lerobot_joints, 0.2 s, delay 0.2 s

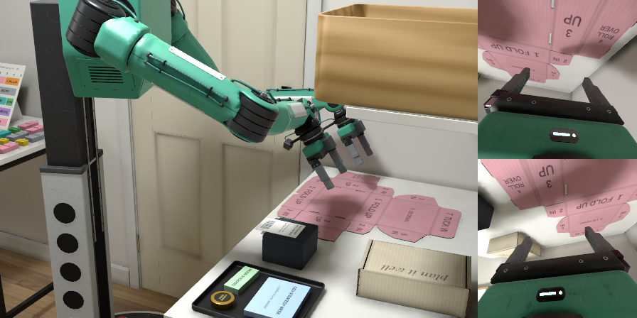R joints 63 8 -95 80 30 -81 103, 642 34 148, 54 -15 -83, 34 94 5, 110. L joints 30 23 -17 70 39 -62 -14, 748 319 114, 51 -23 -83, 34 94 -5, 110. Torso joints 830. Base. Camera 546 -1506 749, -11 93 -34, 99 12 1
{"right_j1.pos": 62.9, "right_j2.pos": 7.6, "right_j3.pos": -94.6, "right_j4.pos": 80.4, "right_j5.pos": 29.8, "right_j6.pos": -81.3, "right_j7.pos": 103.5, "right_grip.pos": 100, "left_j1.pos": 29.5, "left_j2.pos": 23.1, "left_j3.pos": -17.1, "left_j4.pos": 70.3, "left_j5.pos": 38.7, "left_j6.pos": -61.9, "left_j7.pos": -14.3, "left_grip.pos": 100, "t1.pos": 830.4, "forward.pos": 0.0, "left.pos": 0.0, "turn_left.pos": 0.0}

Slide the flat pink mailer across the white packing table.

{"right_j1.pos": 62.8, "right_j2.pos": 7.2, "right_j3.pos": -94.5, "right_j4.pos": 79.9, "right_j5.pos": 29.8, "right_j6.pos": -81.0, "right_j7.pos": 103.5, "right_grip.pos": 100, "left_j1.pos": 29.6, "left_j2.pos": 23.2, "left_j3.pos": -17.0, "left_j4.pos": 69.8, "left_j5.pos": 39.0, "left_j6.pos": -61.7, "left_j7.pos": -14.8, "left_grip.pos": 100, "t1.pos": 830.4, "forward.pos": -0.1, "left.pos": -0.6, "turn_left.pos": 0.0}
